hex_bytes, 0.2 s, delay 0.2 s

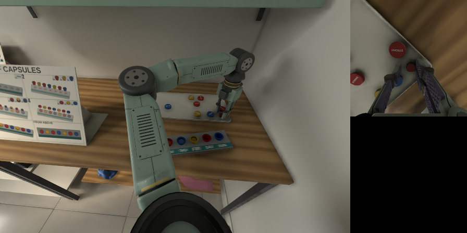R 228 415 456, 0 100 0, 61 0 -79, 34. Base. Head 6 45. Camera 1247, 0 70 71, 100 0 0

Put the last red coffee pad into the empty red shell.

7FD81E807800800800B76800800800800800
